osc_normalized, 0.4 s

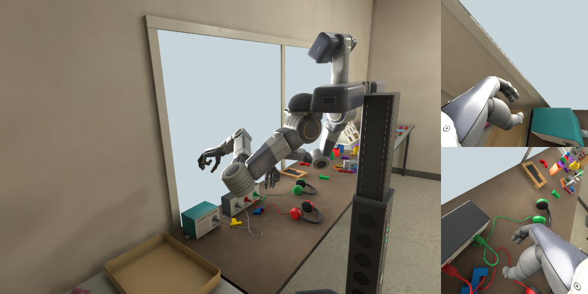R 429 -104 889, -3 28 -96, 12 -95 -28, 60, tips 15 9 124, 24 85 125, 7 85 125, -10 41 66, -22 39 59. L 521 288 1102, 30 17 -94, -81 -47 -34, 31, tips 15 -24 124, 24 -70 125, 6 -70 125, -10 -40 66, -21 -39 59. Base. Camera -293 1020 1489, 68 -69 -25, -72 -69 -7

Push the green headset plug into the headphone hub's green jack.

[-0.170, 0.020, 0.091, -0.059, -0.025, 0.147, -0.26, 0.000, 0.000, 0.000, 0.000, 0.000, 0.000, 0.000, 0.000, 0.000, 0.000, 0.000, 0.000, 0.000, 0.000, 0.000, 0.002, 0.001, -0.001, 0.000, 0.000, 0.000, 0.36, 0.000, 0.000, 0.000, 0.000, 0.000, 0.000, 0.000, 0.000, 0.000, 0.000, 0.000, 0.000, 0.000, 0.000, 0.000, 0.000, 0.000, 0.000]
